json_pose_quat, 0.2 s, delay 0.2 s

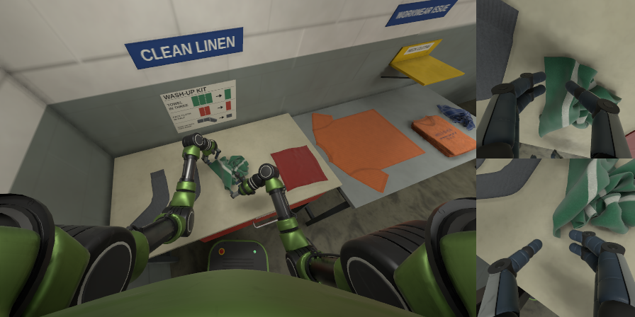R 416 17 953, 25 47 -84, 81 -58 -9, 41, tips 0 -30 146, 12 29 146, -12 29 146. L 602 157 945, 0 0 -100, 63 -78 0, 29, tips 0 24 145, 12 -23 146, -12 -23 146. Base. Camera 103 1 1746, 53 0 -85, 1 -100 0
{"right": {"position": [0.416, 0.017, 0.953], "rotation": [0.164, -0.859, -0.429, -0.226], "gripper": 0.041, "thumb": [0.000, -0.030, 0.146], "index": [0.012, 0.029, 0.146], "middle": [-0.012, 0.029, 0.146]}, "left": {"position": [0.602, 0.157, 0.945], "rotation": [0.001, 0.942, 0.335, -0.003], "gripper": 0.029, "thumb": [0.000, 0.024, 0.145], "index": [0.012, -0.023, 0.146], "middle": [-0.012, -0.023, 0.146]}, "base": [0.000, 0.000, 0.000]}

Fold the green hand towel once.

{"right": {"position": [0.420, 0.026, 0.923], "rotation": [0.195, -0.799, -0.471, -0.318], "gripper": 0.042, "thumb": [0.000, -0.030, 0.145], "middle": [-0.012, 0.028, 0.146]}, "left": {"position": [0.607, 0.160, 0.919], "rotation": [-0.001, 0.933, 0.360, -0.001], "gripper": 0.030, "index": [0.012, -0.023, 0.147], "middle": [-0.012, -0.023, 0.147]}}
